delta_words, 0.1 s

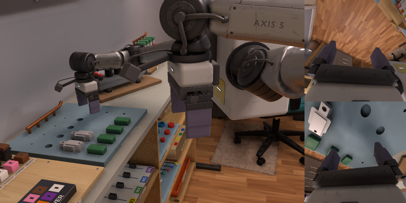R -268 471 1169, 0 100 1, -58 0 81, 94. L 52 237 518, 0 100 0, -16 0 99, 94. Base. Camera 1476, -2 37 93, 100 5 0

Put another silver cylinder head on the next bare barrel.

R left 4 down 6 near 27 ccw 9 B500500500
